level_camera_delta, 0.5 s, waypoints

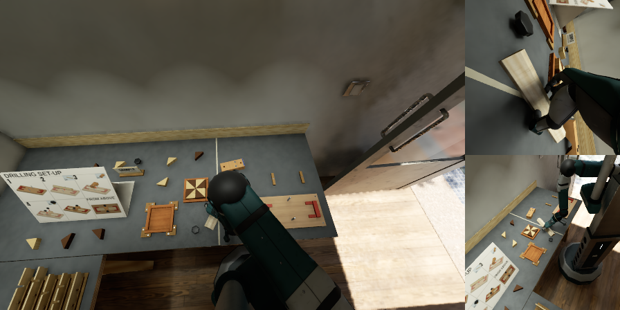R -76 952 236, 15 90 41, -92 -3 39, 27, tips 15 16 109, 17 72 108, 6 44 67. Base. Head 53 60. Camera 955, 0 87 50, 100 0 0

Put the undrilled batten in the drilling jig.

R499482500500500500485t500514496i501487494m500501499 B500500500
